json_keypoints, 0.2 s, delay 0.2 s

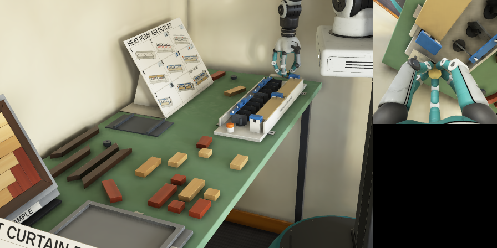R 259 -344 58, 1 0 -100, 85 -53 0, 22, tips 0 -18 146, 17 -6 146, 12 15 146, -12 16 147, -18 -6 146. Base. Camera 259 1653 688, 19 -90 -40, -98 -19 -3
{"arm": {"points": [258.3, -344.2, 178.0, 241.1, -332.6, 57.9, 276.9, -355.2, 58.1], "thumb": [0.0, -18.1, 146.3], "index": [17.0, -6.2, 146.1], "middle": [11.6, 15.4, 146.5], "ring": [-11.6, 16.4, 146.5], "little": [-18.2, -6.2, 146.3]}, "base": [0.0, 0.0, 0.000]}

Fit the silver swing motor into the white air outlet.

{"arm": {"points": [258.5, -343.5, 168.3, 247.2, -336.6, 48.2, 270.6, -351.8, 48.4], "thumb": [0.0, -5.9, 140.0], "index": [1.2, -0.5, 137.1], "middle": [0.0, 0.8, 136.4], "ring": [0.8, 0.1, 135.5], "little": [-0.8, -0.3, 136.0]}, "base": [0.1, 0.0, 0.000]}
